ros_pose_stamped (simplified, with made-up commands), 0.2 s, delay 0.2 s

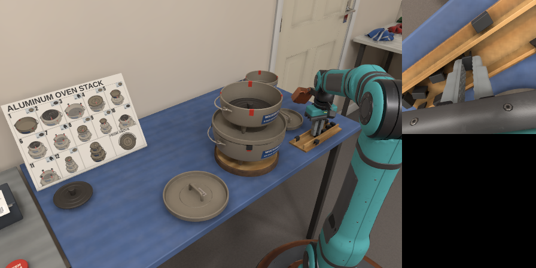R 216 -460 31, 0 0 -100, 73 68 0, 12. Camera 154 708 762, 37 -74 -57, -90 -44 -1
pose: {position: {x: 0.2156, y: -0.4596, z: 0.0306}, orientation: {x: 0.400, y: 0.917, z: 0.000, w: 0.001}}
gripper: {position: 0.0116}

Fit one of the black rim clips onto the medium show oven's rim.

pose: {position: {x: 0.2230, y: -0.4546, z: 0.0831}, orientation: {x: 0.408, y: 0.913, z: 0.001, w: 0.000}}
gripper: {position: 0.0000}
